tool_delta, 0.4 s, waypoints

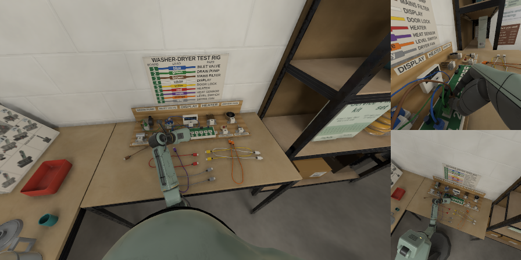R -84 643 598, -8 74 67, 98 -5 17, 1, tips 22 41 148, 22 70 150, 8 54 76, -13 52 67. Base. Head -17 46. Camera 1516, 0 72 70, 100 0 0

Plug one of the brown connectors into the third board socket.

R502500499500499500499t501520493i504478491m500501500r500500500 B500500500
